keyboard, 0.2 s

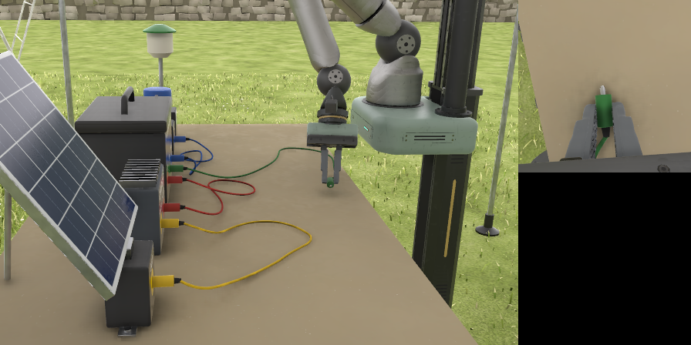R 166 416 1257, -3 91 -42, -100 0 8, 14. Base. Camera 1230, 1 31 95, 100 -2 0

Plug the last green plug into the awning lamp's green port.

> a26 r18 w21 e4 x14
